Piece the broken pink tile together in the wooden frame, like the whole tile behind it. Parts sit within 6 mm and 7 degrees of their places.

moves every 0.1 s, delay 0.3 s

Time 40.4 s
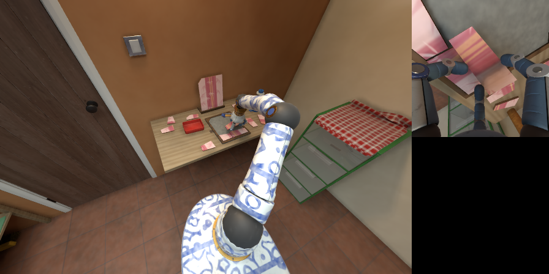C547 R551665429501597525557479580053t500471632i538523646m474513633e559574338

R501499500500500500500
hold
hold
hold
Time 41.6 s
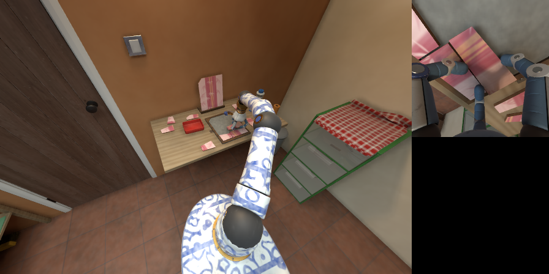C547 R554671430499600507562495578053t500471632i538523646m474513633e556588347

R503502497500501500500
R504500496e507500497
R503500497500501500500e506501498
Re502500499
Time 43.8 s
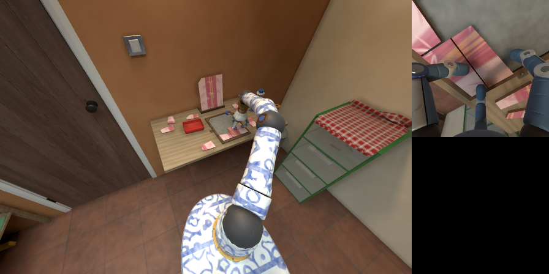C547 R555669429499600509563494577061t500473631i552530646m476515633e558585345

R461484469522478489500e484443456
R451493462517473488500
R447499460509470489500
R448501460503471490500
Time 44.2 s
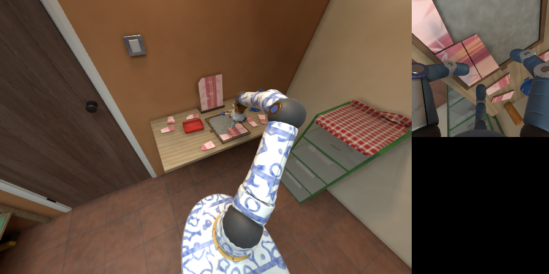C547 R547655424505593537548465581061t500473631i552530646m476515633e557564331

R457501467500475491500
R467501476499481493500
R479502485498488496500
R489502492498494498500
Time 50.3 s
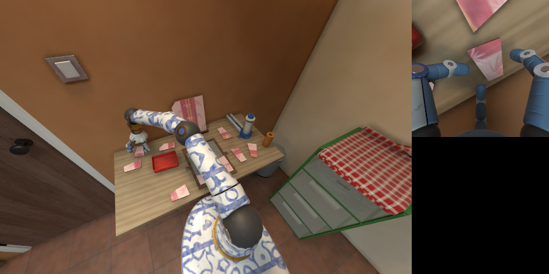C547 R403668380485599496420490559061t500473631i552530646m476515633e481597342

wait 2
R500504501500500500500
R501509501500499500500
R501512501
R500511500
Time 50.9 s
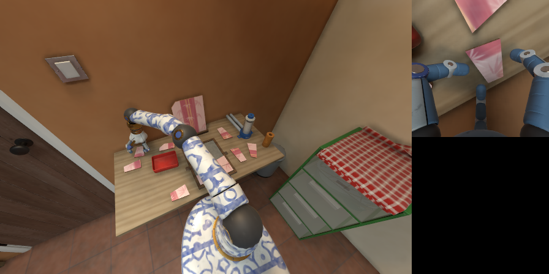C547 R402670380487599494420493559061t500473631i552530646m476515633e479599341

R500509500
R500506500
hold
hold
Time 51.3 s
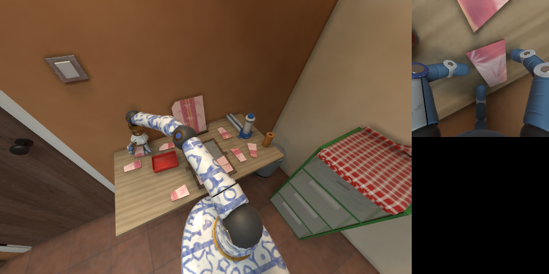C547 R402674380487599494419493558061t500473631i552530646m476515633e479601342

hold
Ri486492500
hold
Ri487492500
Ri488493499
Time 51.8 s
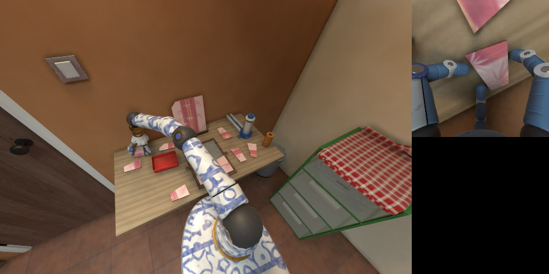C547 R402676380487599494419493558061t500473631i552530646m476515633e479602342

Ri487492499
hold
Rt500502499
Ri489493499
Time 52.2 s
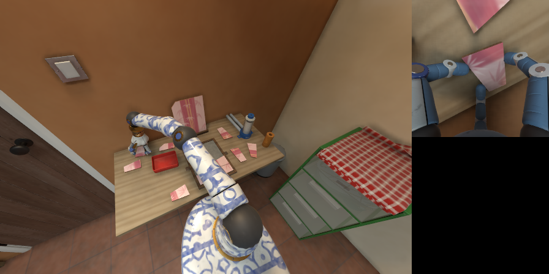C547 R402675380487599494419493558054t500472631i542525647m476515633e479601342

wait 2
R500495500
R501489500501500500500
R503479499504499502500
R507472497508497504500
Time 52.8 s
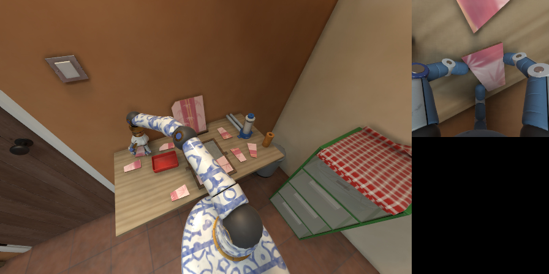C547 R402675380487599494419493558054t500471632i541524647m475514633e479601342

R516466494513493506500e542451505
R526464490518488507500
R540467486523481506500
R550473481525476504500
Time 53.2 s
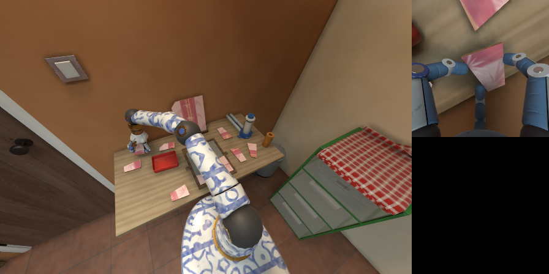C547 R404668380484599499418487556054t500471632i540524647m475514633e485593343

R558484478524473499500e555443468
R562493477522472494500e546453464
R564499477518471489500
R564500477513471485500
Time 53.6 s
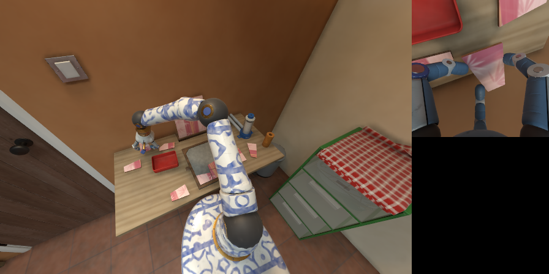C547 R418654376471593525410465526054t500471632i540524647m475514633e508566338

R564501478508472482500
R563501479504472479500
R562503480499470478500e545500491
R561507481493469477500e551513506
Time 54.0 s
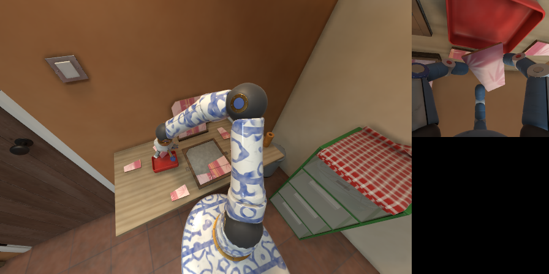C547 R444651367469587537405476478054t500471632i540524647m475514633e526548322

R558515483484469478500
R551523485477471480500
R541529489473475484500
R531531491473480487500
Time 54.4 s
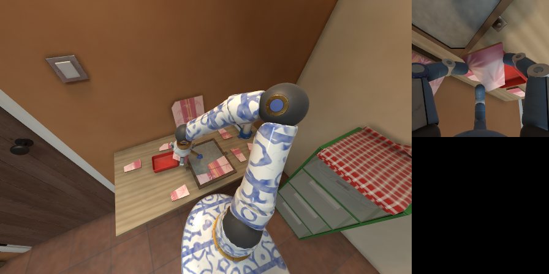C547 R471653359482594528420502440054t500471632i540524647m475514633e543546316

R518525494478487491500
R509516496486493495500
R503507498493497497500
hold
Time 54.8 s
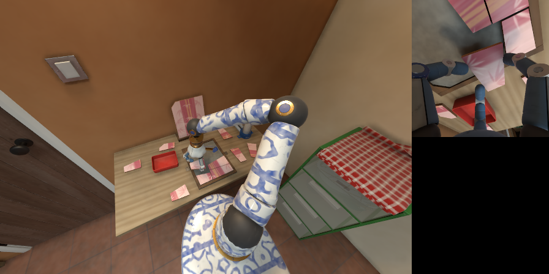C547 R490664353501600492447494416054t500471632i540524647m475514633e555563331

hold
hold
R500500500
R501502501
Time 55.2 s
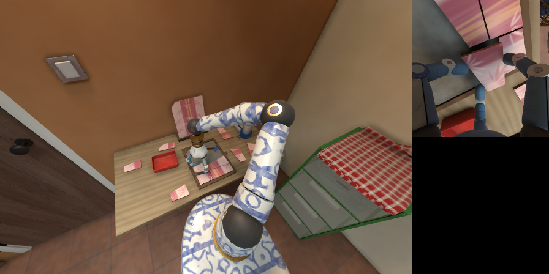C547 R492668351507598479452485414054t500471632i540524647m475514633e555569337

R501504501501500499500
R501505501
R500505500
R500504500
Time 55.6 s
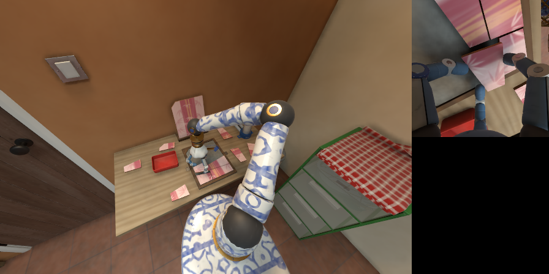C547 R493669352507598479451485414054t500471632i540524647m475514633e554569337

R501502502
R501501503
R500502502499500498500
R499503501499500496500
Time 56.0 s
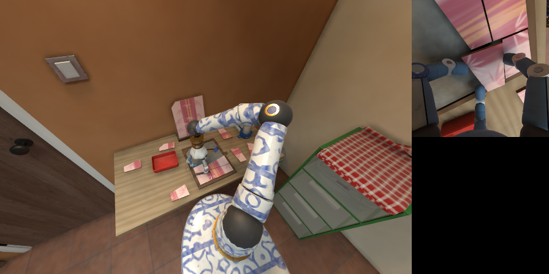C547 R493671352508598480451487414054t500471632i540524647m475514633e554570338

R499503500499499496500
R500503499499500496500
R500501497499501497500
R500500497499501498500
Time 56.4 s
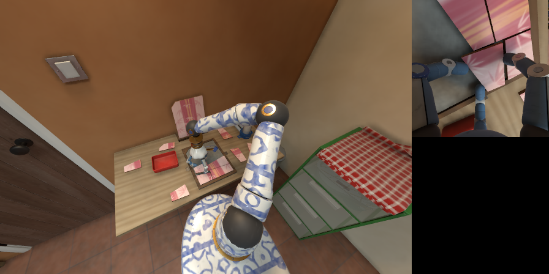C547 R493672353512597479451487414054t500471632i540524647m475514633e552571339

hold
R500500499
hold
hold
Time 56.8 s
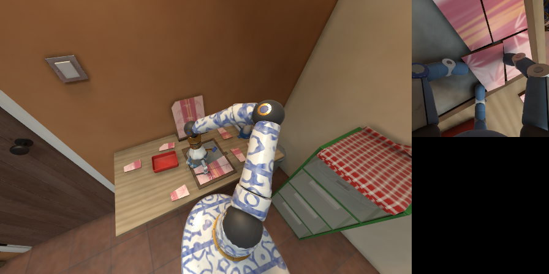C547 R493672352515596478450488414054t500471632i540524647m475514633e549571340

Ri511507500
Ri515508499
Ri515508499
hold
Ri501500500
Ri497498500
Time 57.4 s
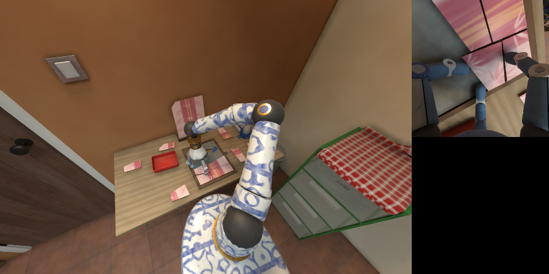C547 R493672352515596478450488414058t500473631i547528647m476515633e549571340

hold
hold
Ri499499500
hold
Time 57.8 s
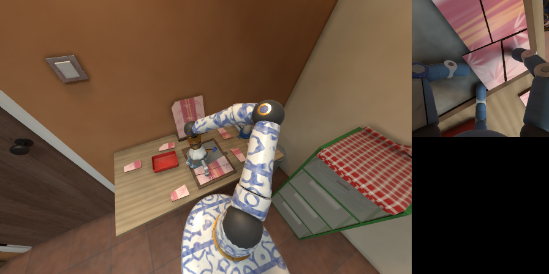C547 R493672352515596478450488414062t500474631i554532647m476515633e549571340

hold
R500491500
R500481500501500501500e506491491
R499475499506500504500e511483483
R496474499511500507500e513476475
R489477498517500510500e511471468
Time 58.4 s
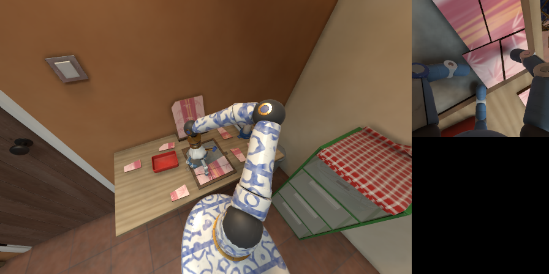C547 R493670352515596478450488414061t500474631i552530647m476515633e549570340

R481483498521499512500e506471467
R472490496520498512500
R466496494516498511500
R463500488509498508500
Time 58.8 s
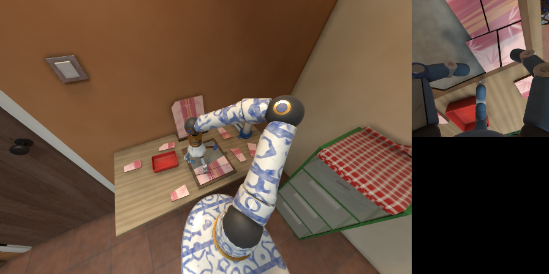C547 R489660352504600497451499413061t500474631i552530647m476515633e554561330

R464500480502497505500
R469500472498497502500
R476501464495498499500e481501508
R483505458491498496500
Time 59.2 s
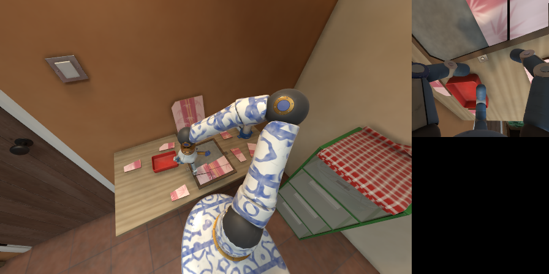C547 R475658348490598516453510412061t500474631i552530647m476515633e548552323

R488510458488498493500
R492517464486498490500
R495522472486498489500
R497520482488499491500
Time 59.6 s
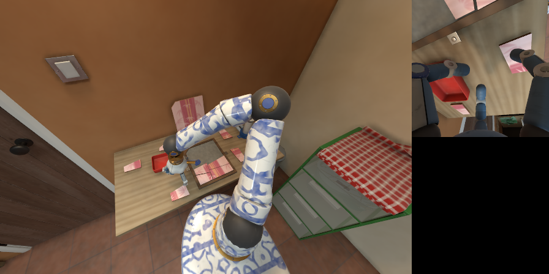C547 R466660333493600507456503410060t500474631i552530647m476515633e539552326

R498513490492499494500
R500506496
R500502499
hold
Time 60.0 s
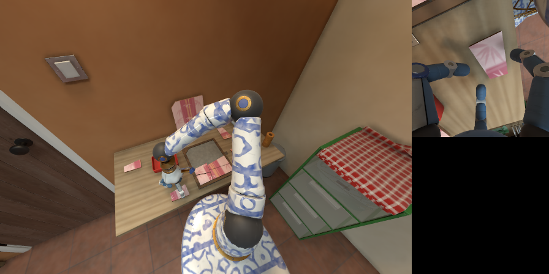C547 R464668321507599489458493410060t500474631i552530647m476515633e528560335

hold
R500505500
R501510499500501500500
R500512499
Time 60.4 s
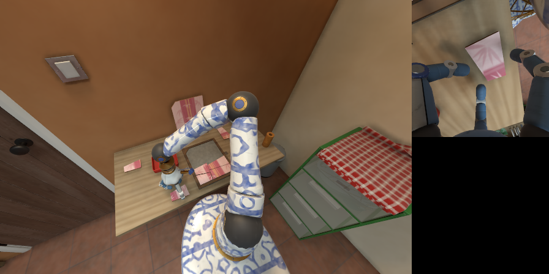C547 R464669321508599488458492409060t500474631i552530647m476515633e526562337

R500511499
R500508500
R500505500
R500503500
